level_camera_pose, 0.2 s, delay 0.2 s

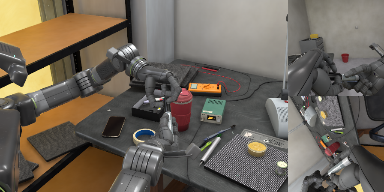R 45 461 736, 7 -32 94, 35 90 28, 6, tips 14 33 123, 26 55 126, 6 54 124, -10 43 56, -22 42 51. L 46 436 764, 18 69 -70, -87 45 22, 5, tips 18 -31 108, 19 -55 105, 6 -46 59, -10 -43 56, -22 -42 51. Camera 1546, -2 46 89, 100 4 0
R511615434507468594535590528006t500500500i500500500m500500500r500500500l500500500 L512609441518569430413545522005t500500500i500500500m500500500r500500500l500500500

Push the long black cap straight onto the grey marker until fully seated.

R510613437506468594536589528000t502512497i496490496m500493497l501500500 L511612438517569430413544523011t499505500i499495500m500500501
